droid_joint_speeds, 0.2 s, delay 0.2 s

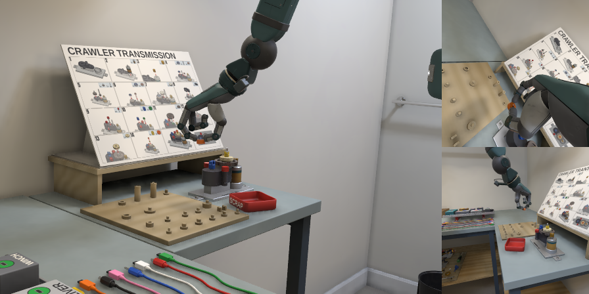R joints 1 48 112 -19 -7, 613 4 151, 4 -7 -100, 100 8 4, 4, tips 18 32 107, 22 59 109, 7 45 64. Torso joints 852. Base. Camera 125 1036 336, 39 -91 -17, -92 -40 5

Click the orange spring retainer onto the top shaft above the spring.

[0.38, 0.12, -0.15, 0.03, -0.01, 1.00, 0.000, 0.000, 0.000, 0.000, 0.000, 0.000, 0.000, 0.000, 0.000, 0.000, 0.000, 0.000, 0.00]
